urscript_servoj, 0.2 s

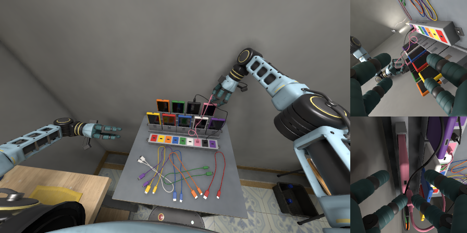R joints 90 14 -83 29 107 -92 -164, 622 -137 227, -9 38 -92, -100 -1 9, 42, tips 19 -31 131, 19 27 131, -19 10 131, -19 -9 130. L joints 13 75 -37 77 160 -83 -152, 404 333 151, 11 -97 -21, 58 23 -78, 43, tips 19 30 131, 19 -29 131, -19 -30 131, -19 30 131. Torso joints 745. Base. Camera 126 13 623, 66 8 -74, 13 -99 0
servoj([1.5690, 0.2379, -1.4543, 0.4976, 1.8695, -1.6115, -2.8597]) # right
rq_move(160) # right
set_thumb([0.019, -0.031, 0.131]) # right
set_index([0.019, 0.027, 0.131]) # right
set_middle([-0.019, 0.010, 0.131]) # right
set_ring([-0.019, -0.009, 0.130]) # right
servoj([0.2247, 1.3112, -0.6407, 1.3421, 2.7908, -1.4473, -2.6448]) # left
rq_move(157) # left
set_thumb([0.019, 0.030, 0.131]) # left
set_index([0.019, -0.029, 0.131]) # left
set_middle([-0.019, -0.030, 0.131]) # left
set_ring([-0.019, 0.030, 0.131]) # left
set_torso([0.745])
set_base([0.000, 0.000, 0.0000])

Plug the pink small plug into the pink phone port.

servoj([1.5626, 0.2967, -1.4491, 0.6118, 1.8702, -1.6033, -2.8062]) # right
rq_move(139) # right
set_thumb([0.019, -0.040, 0.130]) # right
set_middle([-0.019, -0.009, 0.122]) # right
set_ring([-0.019, 0.011, 0.121]) # right
servoj([0.2272, 1.3083, -0.6413, 1.3395, 2.7881, -1.4479, -2.6430]) # left
rq_move(156) # left
set_index([0.019, -0.030, 0.131]) # left
set_ring([-0.019, 0.030, 0.132]) # left
set_base([0.000, 0.000, -0.0001])
